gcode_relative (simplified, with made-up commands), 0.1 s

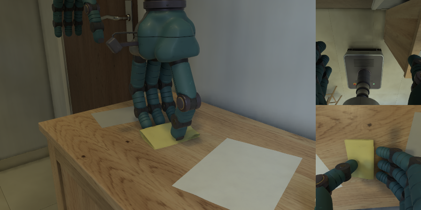R 628 -528 28, 0 -3 -100, 16 99 -3, 51, tips 0 -42 232, 37 31 233, 0 37 233, -37 33 234. L 649 -62 187, 0 0 -100, 0 -100 0, 202, tips 0 120 232, 37 -117 234, 0 -117 234, -37 -117 234. Camera 251 -995 279, 57 75 -34, 80 -61 -2

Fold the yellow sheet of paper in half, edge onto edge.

T1 G91 G1 X0.5 Y2.2 Z-0.6 A0.8 B0.2 C-0.3 S66.5
T1 M100 (thumb) 0.0 1.2 0.2
T1 M100 (middle) 0.0 1.4 0.2
T1 M100 (ring) 0.0 3.3 0.1
T2 G91 G1 X0.0 Y0.5 Z-0.5
